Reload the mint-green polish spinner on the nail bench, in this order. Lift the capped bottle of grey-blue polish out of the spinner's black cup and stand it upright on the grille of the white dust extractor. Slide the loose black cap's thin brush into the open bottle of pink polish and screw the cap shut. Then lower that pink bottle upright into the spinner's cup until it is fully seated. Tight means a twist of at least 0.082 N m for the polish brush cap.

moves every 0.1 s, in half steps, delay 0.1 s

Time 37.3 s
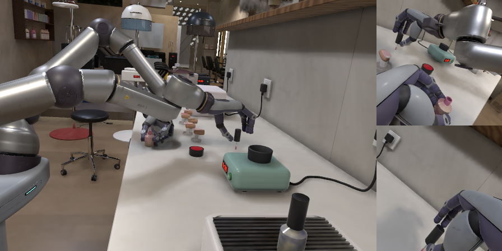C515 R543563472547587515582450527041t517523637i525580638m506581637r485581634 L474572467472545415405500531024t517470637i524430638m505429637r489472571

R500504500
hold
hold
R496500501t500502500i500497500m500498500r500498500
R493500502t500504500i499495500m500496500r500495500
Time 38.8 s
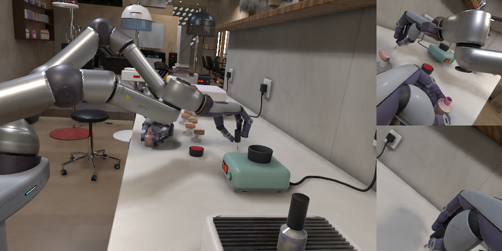C515 R542564472547587516582450527014t517534637i523560638m505567638r487567633 L474572467472545415405500531024t517470637i524430638m506429637r489472571

Rt500499500i500496500m500496500r500496500
Rt500502500i500501500m500500499r501494500
Rt501507498i500499499m500500499r501494500
Rt501512497i500498498m500499499
Ri500495498m500497499
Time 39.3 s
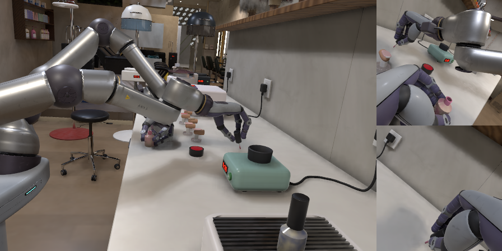C515 R542564472547587516582450527011t517536637i523559638m505567637r487560634 L474572467472545415405500531024t517470637i524430638m506429637r489472571

Ri500495498m500496499r500499500
R500498500t500506499
R500484500t499505499i500498500
R496466499
R485450496496498501500t500507498i500497499m500495498r500499500
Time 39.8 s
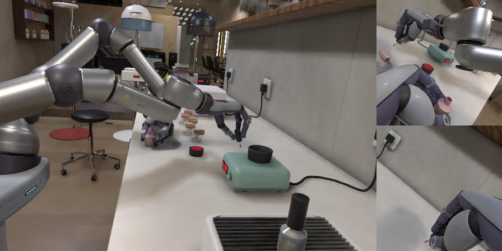C515 R542561472547587516582450527009t517537637i523558637m505567638r488558633 L474572467472545415405500531024t517470637i524430638m506429637r489472571

R471446492488496505500r500498500
R445456488479490511500
R423474486471486515500t500509497i500497499
R414478480469486515500i500496499m500495498
R411482479469484517500t500510497m500494498
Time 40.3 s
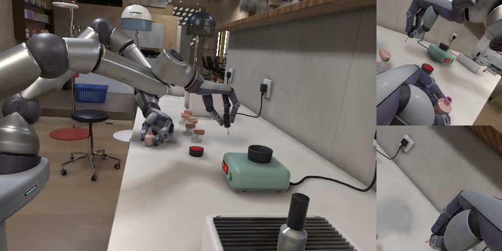C515 R526551468539592502583464543006t517538636i523555637m505566638r488556633 L474572467472545415405500531024t517470637i524430638m505429637r489472571

R409482476471482517500t500508498
R407482476471480517500m500493497
R408480474473478518500
R409480476475476518500
R413482477479474517500
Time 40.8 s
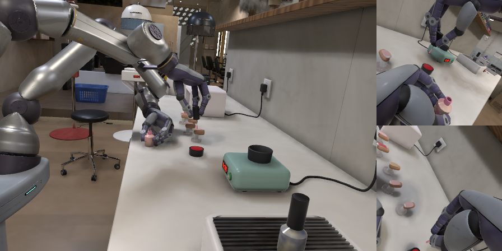C515 R504546461528595486577487563005t517538636i523555637m506566638r488556633 L474572467472545415405500531024t517470637i524430638m505429637r489472571

R415484478481472518500
R423486480483470518500
R428488481487470519500
R438492486491468518500
R446496492494466515500
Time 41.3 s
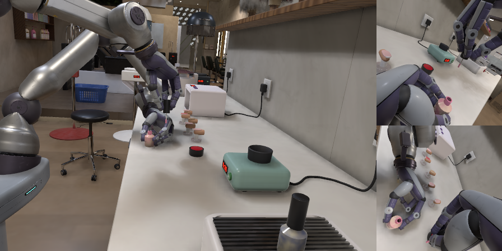C515 R481542455518596478554509584005t517538636i523555637m505566638r488556633 L474572467472545415405500531024t517470637i524430638m505429637r489472571

R457498497498466514500
R465502501500466515500t498508498i500499500m500493497
R476506504505466514500
R485510510507466512500
R494514515510466509500
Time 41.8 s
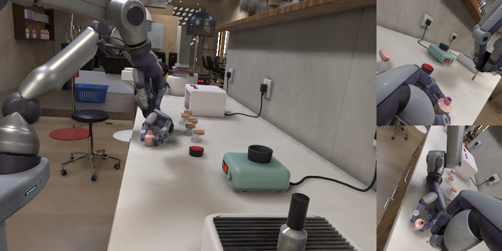C515 R472543456514598485523512597006t517538637i523555637m506566638r488556633 L474572467472545415405500531024t517470637i524430638m506429637r489472571

R497516520513466507500
R501516521515466506500
R503518521515466506500
R505516520515470504500
R506514518514476504500m500492497r500499500
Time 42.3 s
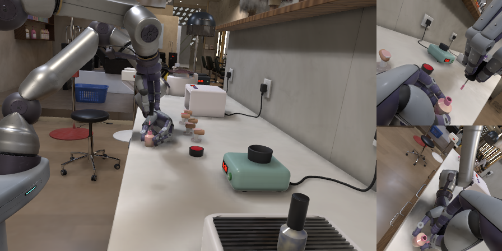C515 R471547462512599500493501600006t517538637i523555637m505566638r488556633 L474572467472545415405500531024t517470637i524430638m506429637r489472571

R505510514510482503500
R504508509506488502500
R503504505504494501500
hold
R500500500
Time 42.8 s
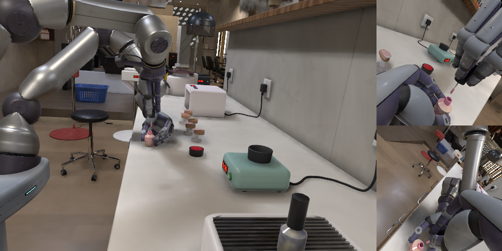C515 R472549465510599508481494598006t517538637i523555637m506566638r488555633 L474572467472545415405500531024t517470637i524430638m506429637r489472571

hold
hold
R497504497501500498500
R491510494500500494500
R493516494500500494500
R497518497
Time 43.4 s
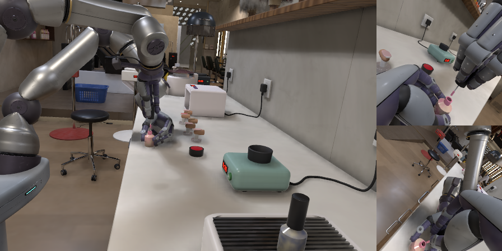C515 R471551464513599508481494598006t517538637i523555637m506566638r488555633 L474572467472545415405500531024t517470637i524430638m505429637r489472571

R499518498
R501518498
R502520501
R500520500
R500518500t499509497i500501500m500491496
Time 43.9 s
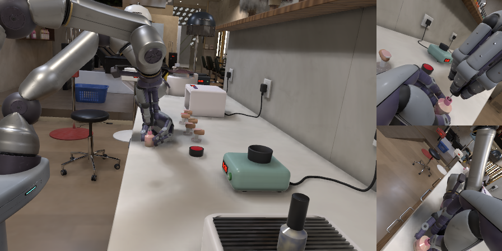C515 R471555464513599508481494598006t517538637i523555637m506566638r488555633 L474572467472545415405500531024t517470637i524430638m505429637r489472571

R500514500
R500510500
hold
R500500500
Lt502483495i499512496m500505498
R500500500
R500504500
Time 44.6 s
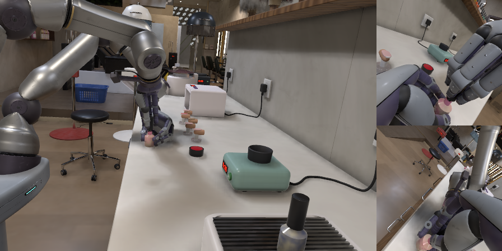C515 R471558464513599508481494598006t517539636i523556637m505566638r488555633 L474572467472545415405500531024t517470637i524431638m505429637r489472571

R500508500
R500510500
R500510500
R500510500
R500512500
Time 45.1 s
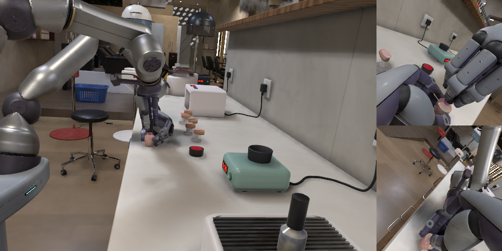C515 R471560464513599508481494598006t517539636i523556637m505566638r488555633 L474572467472545415405500531024t517470637i524431638m506429637r489472571

R500512500
R500500500i500496499m500492497
hold
hold
hold
hold
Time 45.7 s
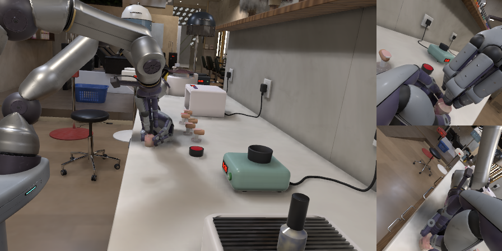C515 R471561464513599508481494598005t517538636i523553637m505566638r488555633 L474572467472545415405500531024t517470637i524431638m506429637r489472571

Ri500500499m500491496
hold
R499500502498512499500t498506499i500501501m500493497
R501500504496530499500i500501501
R500500506494542498500
R500502506494550500500t499507498
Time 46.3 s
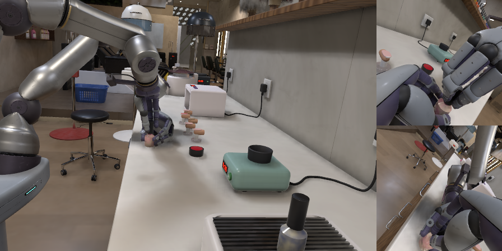C515 R471561465514599503500497600006t516537637i523554637m506566638r488555633 L474572467472545415405500531024t517470636i524431638m506429637r489472571

R500502506492556500500i500499500m500494498
R502502507492560500500
R503502505496560501500t499508497i500498499m500493497
R503502505498556499500t499509497
R503502505500554500500m500492496
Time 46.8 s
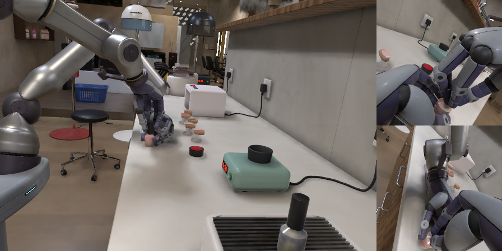C515 R472561466511599492547501588005t516538637i523553637m505566638r488555633 L474572467472545415405500531024t517470636i524430638m505429637r489472571

R505502505500554500500
R505502503501554498500
R505502503501560498500t500509497
R508502502501568498500
R508502502500572500500
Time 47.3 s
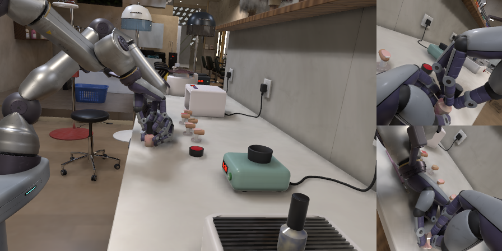C515 R472561467506599489585501552005t516538636i523553636m505566638r488555633 L474572467472545415405500531024t517470636i524430638m505429637r489472571

R508502500500574500500
R508502500498572499500
R509502498498572499500
R507502498500568500500
R505502497500566500500
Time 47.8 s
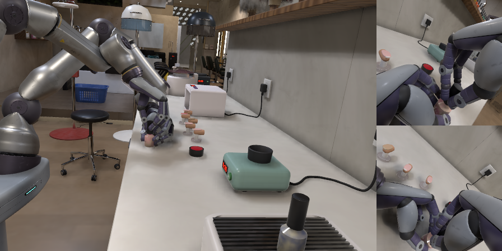C515 R475561467498599488599500488005t516538636i523553636m506565638r488555633 L474572467472545415405500531024t517470636i524430638m505429637r489472571

R505502497500562500500
R505502497498558501500
R503502497498552501500
R503502497500546500500
R503502497500536500500
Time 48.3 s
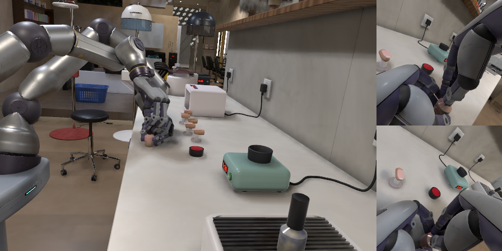C515 R476561467493599492579501438005t516538636i523553636m506566638r488555633 L474572467472545415405500531024t517470636i524431638m506429637r489472571

R501502498499518502500
hold
hold
hold
R500502500t500505499m500495498
R500504500t500501500m500499500
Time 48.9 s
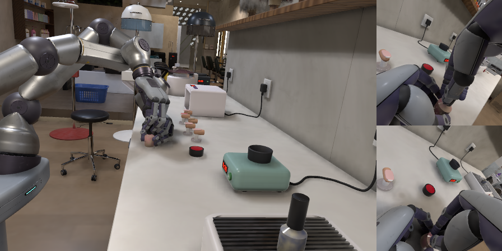C515 R476561466491599493571501429005t516538636i523553636m505566638r488555633 L474572467472545415405500531024t517470636i524431638m505429637r489472571

Rt500499500i500501500m500501500r500501500
R500502500500498500500t500499500i500502500m500502500r500502500
R498500501502482499500t500498499i500503500m500502499r500503500
R496496501503464497500t500497500i500504501m500503500r500503500
R494494500505452497500t500493500i501514501m500508500r499512500
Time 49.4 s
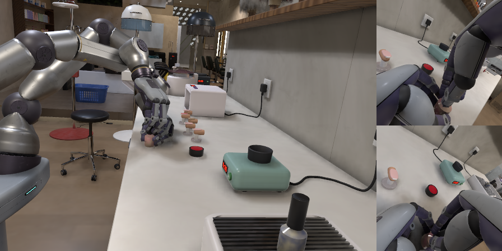C515 R476561466493599492580501440011t516535636i523556636m506569637r488558633 L474572467472545415405500531024t517470636i524431638m506429637r489472571

R494496500505444497500t500490500i502516501m500510500r498517500
R494496498507440498500t500493500i502517501m500506500
R494496498506436500500m500501500r499509500
R494496498508432500500
R494496498508428500500i500501500
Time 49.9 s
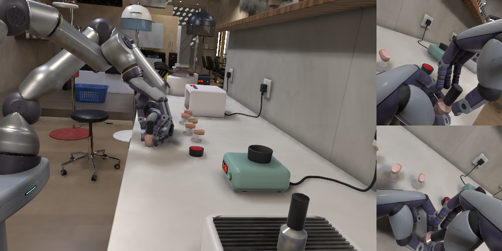C515 R474561467498600494599501486034t516526636i525576638m506577638r486576634 L474572467472545415405500531024t517470636i524431638m505429637r489472571

R495496495510426503500
R495496495507426504500
R499496496506432502500
R501498498504438501500
R501496496502442501500
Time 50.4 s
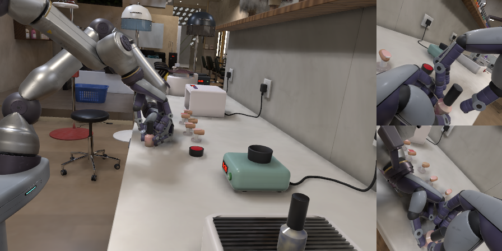C515 R473561466499600498583502555034t516526637i525576638m506576638r486577634 L474572467472545415405500531024t517470636i524431638m506429637r489472571

R499498496499442502500
R499498498499442502500
R501498498500438500500
R501498498500430500500
R501498498499430502500
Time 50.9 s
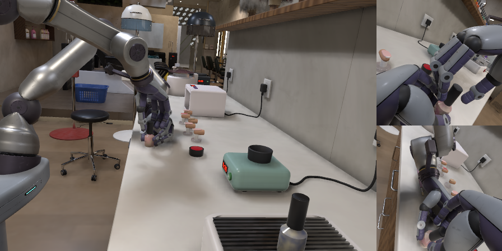C515 R473560465501600497540503592034t516526637i525576638m505576638r486577634 L474572467472545415405500531024t517470636i524431638m506429637r489472571

R501496498499432502500
R501498498499436502500
R503500497499440502500
R503502497499446502500
R503502497498452501500
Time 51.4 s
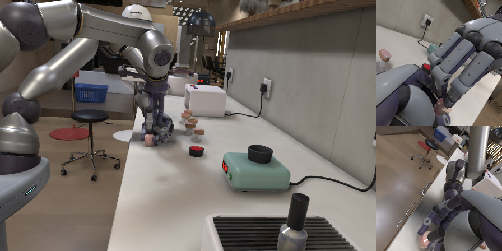C515 R474559464503600497488503599034t516526637i525576638m506576638r486577634 L474572467472545415405500531024t517470636i524431638m506429637r489472571

R501502498498466501500
hold
hold
R500500500500500500500
hold
Ri500499500m500499500r500499500 Lt501482495m500506499
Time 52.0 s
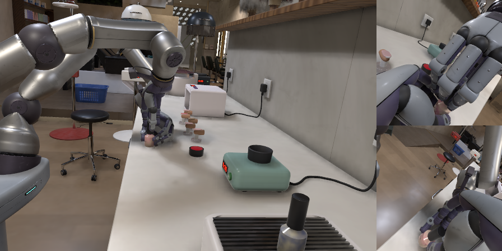C515 R474560464503600497468504595034t516526637i525576638m506576638r486577634 L474572467472545415405500531024t517470636i524431638m506429637r489472571

Rt500506500i499493500m500494500r501494500 Lt502474492i499517494m500510497
Rt500511500i499489500m500489500r501489500 Lt502472491i499518494m500511496
Rt500501500i500499500m500500501r501494500 Lm500511496
Rt501509498i500495498m500498499r500495500
Rt500501500i500497500m500497500 Lt502472490
Rt500502501
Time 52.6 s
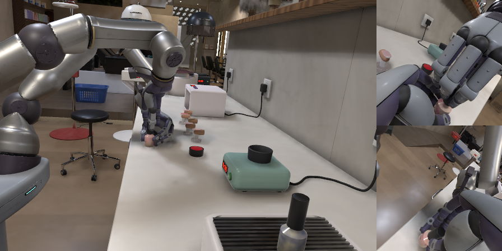C515 R474560464503600497468504595021t516533636i524569638m506571638r487568634 L474572467472545415405500531023t517470637i524431638m506429638r489472571

Rt500499500i500501500m500501500r500498500
Rt501508498i500497499m500500499
Rt501511497i500496498m500499499
Rt501512497i499493498m500495499r500497500
Ri499492498
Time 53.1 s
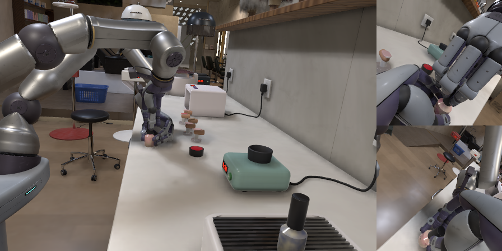C515 R474560464503600497468504595013t517537636i524567638m506567637r487565634 L474572467472545415405500531023t516469636i524431638m505429638r489472571

Rt501513496i499491497m500495498
Rt502516495i499489497m500495498
hold
Rm500495498r500499500
R500500500500514500500t502515495
R500500500500532500500t501514495i499491496
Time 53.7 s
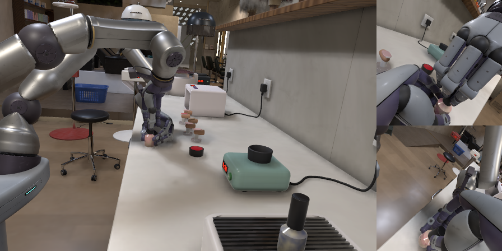C515 R474560464503600497472504596011t517538636i524565638m506566637r487562634 L474572467472545415405500531023t516469636i524431638m505429638r489472571

R500500500500544500500t501513496i499492497
R500500500502550501500
R500500500502554499500t502513496i499491497
R500500500501556498500t502514495
R500500500501558498500t502516495i499490497 Li499519493m500512495
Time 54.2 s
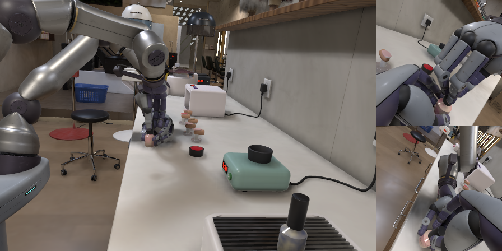C515 R474560464501600497514503599011t516538636i524565638m506566637r487562634 L474572467472545415405500531023t516469636i524431638m505429638r489472571

R500500500501560498500t502517494i499489496m500494498
R501502498500562500500
R500502500500562500500t502515495
R500500500501560498500i499490496
R500500500501558498500
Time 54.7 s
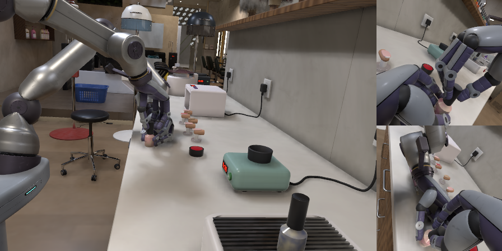C515 R473560464499600498569502572011t517538636i524565638m506566638r487562634 L474572467472545415405500531023t517469636i524430638m506429638r489472571

R500500500502558499500t501514496i499490497
R501500502502560499500t501515495
R502500501501562498500
R502502501500562500500t501514496
R502500501502562501500t501512496i499491497m500495498
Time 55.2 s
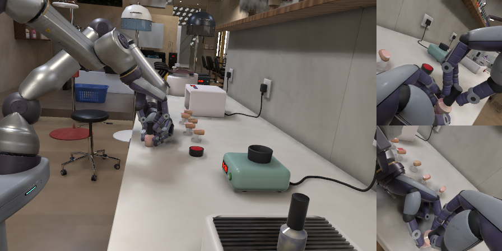C515 R473560465499600500595501530011t517538636i524566638m505566638r487562634 L474572467472545415405500531023t517469636i524430638m505429638r489472571

R500500500501560498500t501511497i499492497
R500502500501558498500t501510497i499493497m500496498
R499502502500556500500t501509497i500494498
R500502500500552500500t502508497m500496498
R500502500500548500500t503508498i500495499
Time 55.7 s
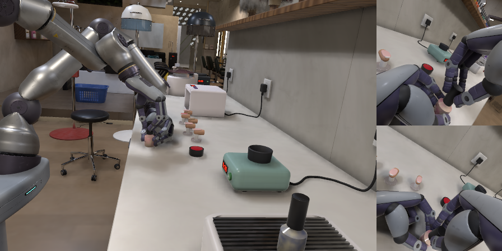C515 R474560465500600502597501476012t515538636i524565637m506567638r487562634 L474572467472545415405500531023t517469636i524431638m505429638r489472571

R500500500500546500500
R500500500500542500500t504512497i500494498m500495498
R500502500500536500500m500494498
R500502500500534500500
R500502500500530500500t505512496m500493497
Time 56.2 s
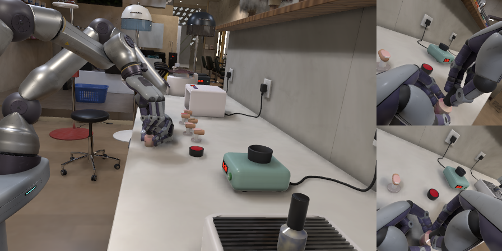C515 R474560465501600503580501440011t515538636i524564637m505567638r487562634 L474572467472546415405500531023t516469636i524431638m505429638r489472571

R500502500500526500500
R498502499499520502500t505511497i500496499
R498502499499512502500
R498502499500506500500t502512496i500496498m500492496
R500502500500504500500t502511496
